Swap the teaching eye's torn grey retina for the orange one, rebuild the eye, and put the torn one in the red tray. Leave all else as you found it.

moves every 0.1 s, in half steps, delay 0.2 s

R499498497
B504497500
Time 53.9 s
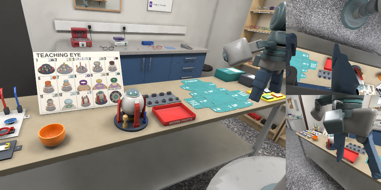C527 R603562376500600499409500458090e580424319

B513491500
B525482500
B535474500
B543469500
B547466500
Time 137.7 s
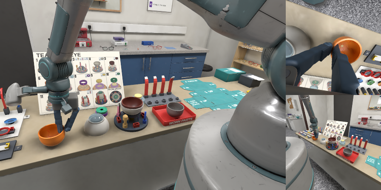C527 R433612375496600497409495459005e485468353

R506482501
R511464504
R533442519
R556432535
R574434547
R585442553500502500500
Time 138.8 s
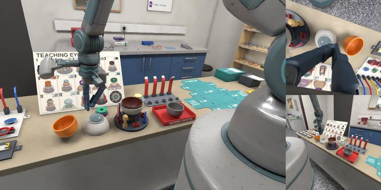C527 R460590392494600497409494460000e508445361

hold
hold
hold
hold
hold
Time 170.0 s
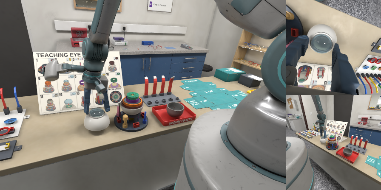C527 R453593394486599493410484460065e507448363

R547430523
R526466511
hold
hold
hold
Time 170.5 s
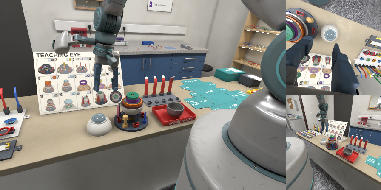C527 R462575398485599493410484460058e517438360

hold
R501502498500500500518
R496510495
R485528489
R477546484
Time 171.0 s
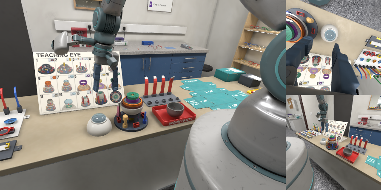C527 R462576398486599493410484460058e515439361

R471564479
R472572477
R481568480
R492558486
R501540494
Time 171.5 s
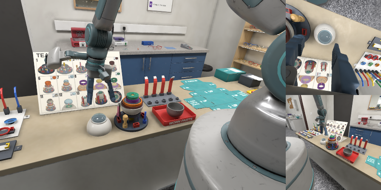C527 R455592393487599493410485460076e505450363

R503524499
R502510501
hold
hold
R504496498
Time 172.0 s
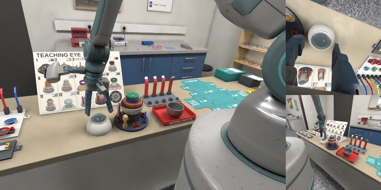C527 R454600392486599493410484460076e502455365

R504500498
R503514499
R503528499499502502500
R504534500
R506530501
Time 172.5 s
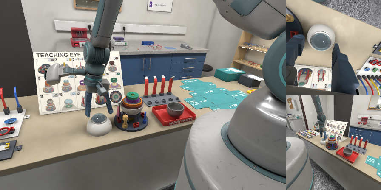C527 R454604392486599493410484460076e501457366

R507518500
R504506500
R504500500
hold
R503498499
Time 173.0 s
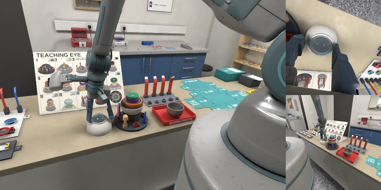C527 R455609393485599493410484461076e500460368

R503498499500500500482
hold
hold
hold
hold
hold
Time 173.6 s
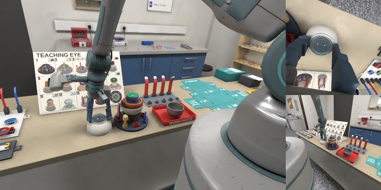C527 R455609393486599493410484461066e500461368

R501484498
R501468498
R500440500
R501416503
R505402507
R514400512
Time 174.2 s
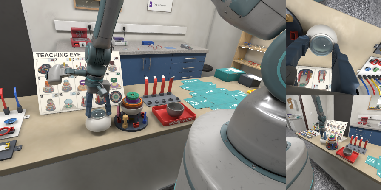C527 R454598393485599493410483461066e504453365

R527404520
R541410526500498500500
R558422531
R571434534
R583452536
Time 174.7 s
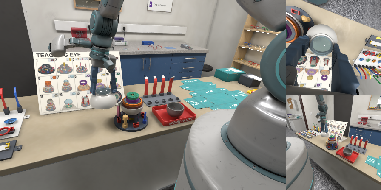C527 R462574399485599493410483460066e518437360

R587470537
R588492535
R580512533
R560532523
R538546510
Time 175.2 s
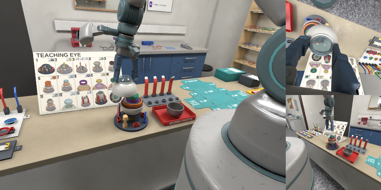C527 R484568408484598492410483460066e531431363

R517540503
R503528499
R499512497
hold
hold
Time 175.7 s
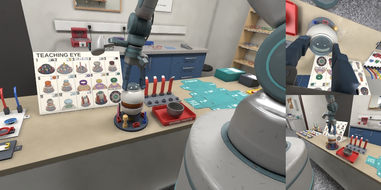C527 R489578410485599492410483460066e530436368

hold
R502508501
R502520501
R502524501
R500520500501500498500
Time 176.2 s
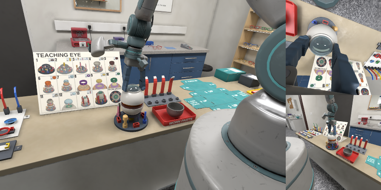C527 R489580410485599492410483460066e529437370

R501514498
R501506498500500500510
hold
hold
hold
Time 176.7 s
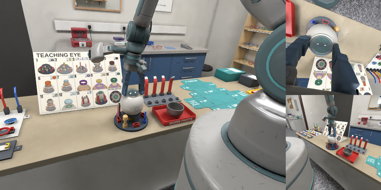C527 R489584410486599492410484460076e527439372

hold
R502498497500500500492
hold
hold
hold
hold
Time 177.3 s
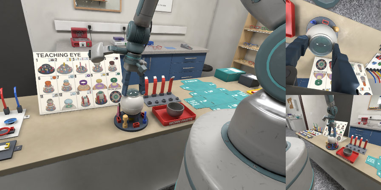C527 R489584410486599492410484460068e527439372

R503482499500500500508
R502466501
R501452505
R503450515
R514460543501500498500
R529478570502500497488
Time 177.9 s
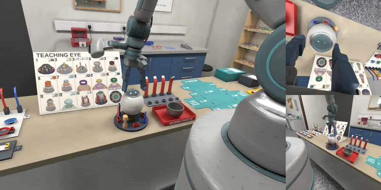C527 R488577411486599492410484460076e530435368

R546492589502500497500
R557498593502500497478
R564498593503500495500
R566500589505500496489
R567502587505500496500
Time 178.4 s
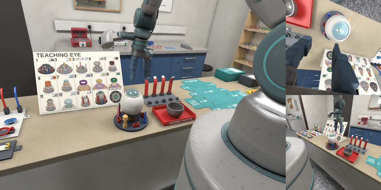C527 R499573432488599493409487460053e537440378

R569502588503500495489
R569504588503500495500
R570504587505500496500
R572504583505500496500
R572504583503500495500
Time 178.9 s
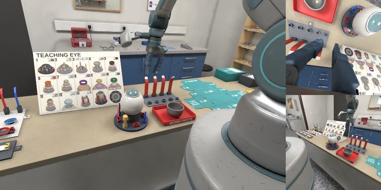C527 R517574456492600495409491459030e545449389

R572508583504500493500
R572510583
R573512581505500496500
R571516578506502494500
R560520564
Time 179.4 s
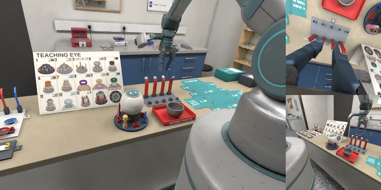C527 R537577479496600497409495459030e555464401

R544524548502500497500
R523524525
R504520505504500498500
R498508496
hold
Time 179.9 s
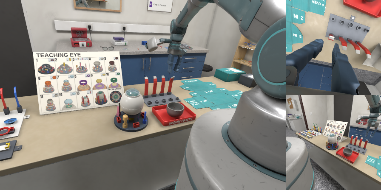C527 R549584492499600498409498459030e559476407

hold
R499498497
hold
hold
R496496495
R494496494
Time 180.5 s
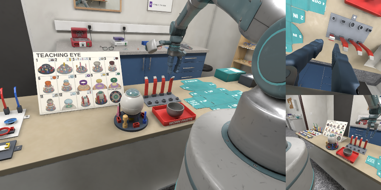C527 R549585492499600500409499460030e559476407

hold
hold
R500500496
R500514496
R499532497498500499500
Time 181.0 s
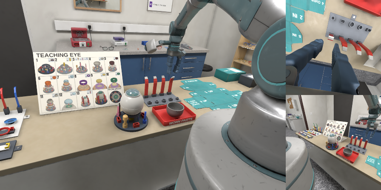C527 R548584492499600500409499460030e558476407

R499548497
R499558497
R499548497501500498500
R501534498
R501518498
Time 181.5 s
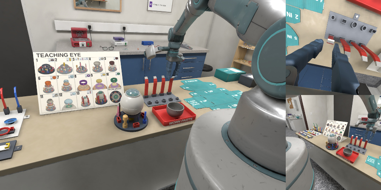C527 R549596492500600498409499460030e558485409

R504508498
hold
hold
R498496496500500500482
hold
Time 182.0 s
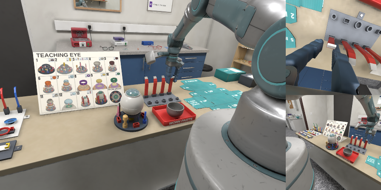C527 R549600492500600499409500460030e558487410

hold
hold
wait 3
R500498496500500500490
hold
hold
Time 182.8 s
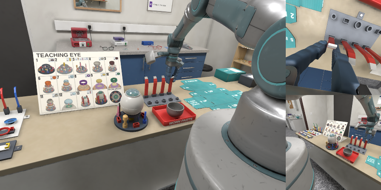C527 R549600492500600499409500460019e558487410

hold
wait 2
R499482497
R500464496
R500438493
R497424485
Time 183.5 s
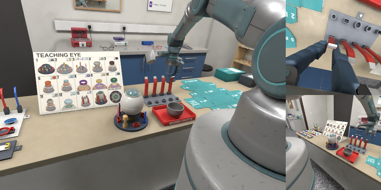C527 R549597492500600499409500460019e558485409

R485424466
R468436447
R450452430
R436466419
R426478416
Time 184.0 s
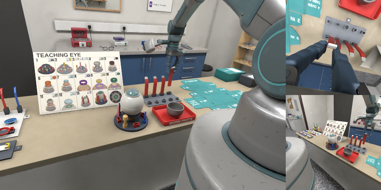C527 R543580482500600499409500460019e555465401

R422486418
R421494420
R419498421499500502500
R419502421
R418506423
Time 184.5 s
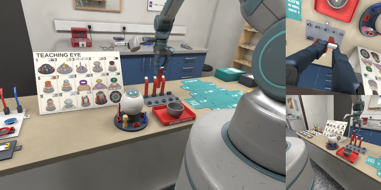C527 R522578461501600499408500460019e544452391

R418512425
R418518425
R420522426
R423528430
R431538435
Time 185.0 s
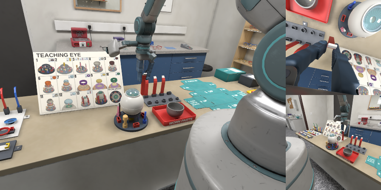C527 R500582442501600499408500460019e531448383

R444542445
R465536461
R483524477
R495510488
R500502496
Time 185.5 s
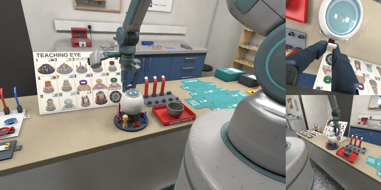C527 R487592429501600499408500460019e521452380

hold
hold
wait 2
R506498501
hold
hold
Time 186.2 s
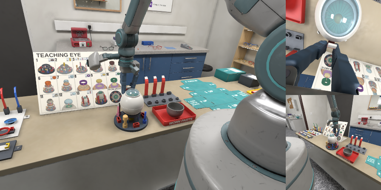C527 R487593429500600499409500460019e521453380

R503496499
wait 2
R501500498
R499504497
R499510497
R499516497
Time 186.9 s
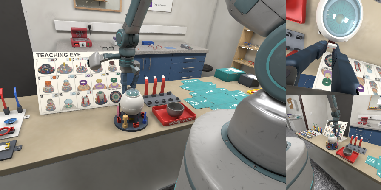C527 R487593429500600499408500460019e521453381

R501516498
R503514499500500500500
R503510499
R503506499500500500511
hold
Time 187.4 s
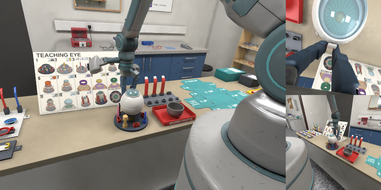C527 R487598429500600498408500460019e520456382

hold
R502502497
R501500498
hold
hold
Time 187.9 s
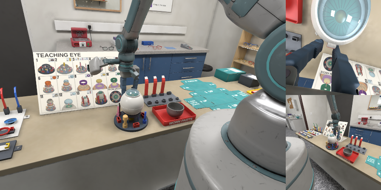C527 R487598429501600499408500460030e519457382

hold
R499482497
R498464496
R498438496
R502422497
R508426502
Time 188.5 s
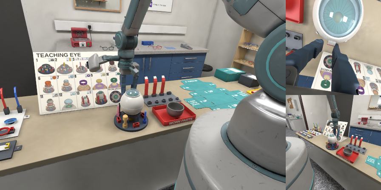C527 R486591429500600499408500460030e521452380

R519444511
R537466533
R557480554
R570492566
R576496572
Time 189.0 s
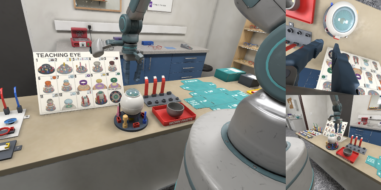C527 R495578437500600498408500460030e528445378

R577500574
R577500574
R576500576
R576500576
R576500576
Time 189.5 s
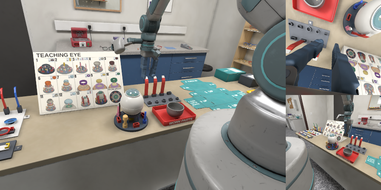C527 R513579456500600498408499460030e539451389

R573500577
R572500576
R567504571
R557510558
R542516540
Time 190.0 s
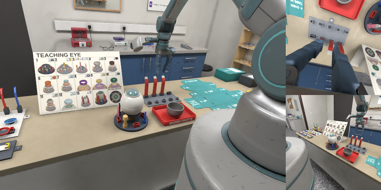C527 R535580478500600498408499460030e550462399

R520518518
R502516501
R494506494
R497500494
hold
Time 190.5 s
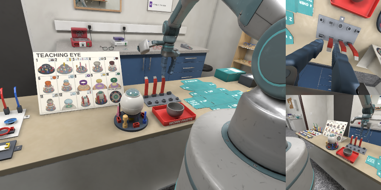C527 R538584482500600498408499460030e553468403

hold
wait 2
R498496496
R496496495
hold
R498498496
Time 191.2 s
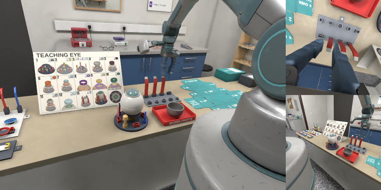C527 R538584481500600498408499460030e552468402

hold
hold
R499514497
R499532497
R499552497500498500500
R499558497502498501500
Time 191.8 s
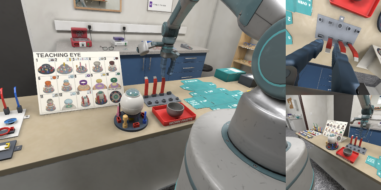C527 R538588481500600498408499460030e552470403

R500550496
R502534497
R504518498
R504508498
hold
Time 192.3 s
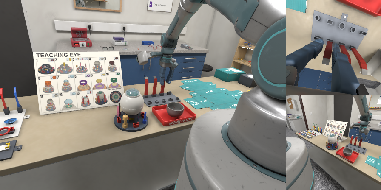C527 R538600481500600499409499459030e552477406

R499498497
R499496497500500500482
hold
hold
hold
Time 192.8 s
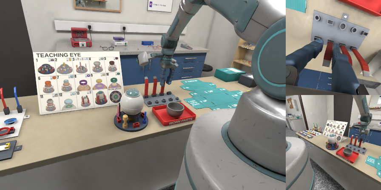C527 R539600482500600499409499459022e552478406

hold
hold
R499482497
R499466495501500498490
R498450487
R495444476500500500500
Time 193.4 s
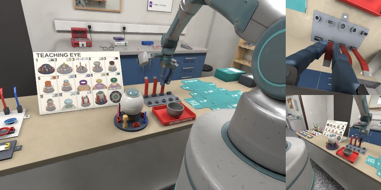C527 R539598482500600499409499459019e552475405

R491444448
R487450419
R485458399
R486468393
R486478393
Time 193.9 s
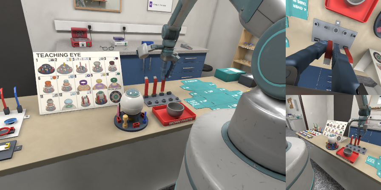C527 R537585469500600500409500459019e551456395

R486484393
R485488390
R483490389
R483494389
R482496391
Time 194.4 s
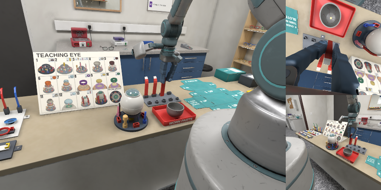C527 R532581440500600500409500459019e548439381

R480500391
R474504393
R466512395
R457518402
R441526418
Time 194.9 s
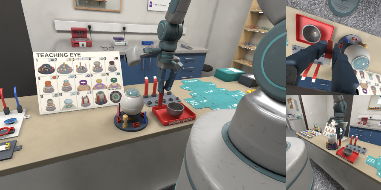C527 R526581412500600500409500459019e542431370

R426532436
R418534462
R421532485
R442524497
R465514501
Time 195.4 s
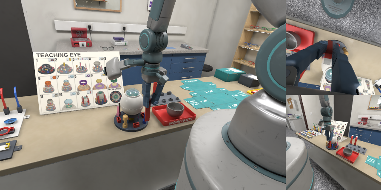C527 R508589395501600499409501459019e527436367

R485504503501502503500
hold
hold
hold
hold
